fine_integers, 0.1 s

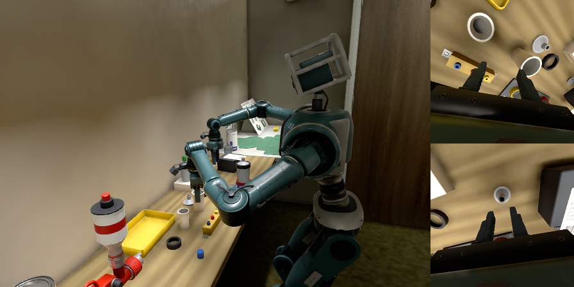R 531 -236 102, -1 0 -100, -13 -99 0, 29. L 464 193 121, 12 -23 -97, 35 -90 26, 58. Base. Camera 66 1090 606, 32 -91 -28, -95 -32 -5
53086,-23594,10183,-31334,2100,123,2899,46373,19307,12127,28351,5421,1019,5839,0,0,0

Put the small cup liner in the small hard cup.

53930,-23937,7883,-31418,46,-12,2899,49185,23319,11554,30332,2339,1860,5839,-6,8,-1
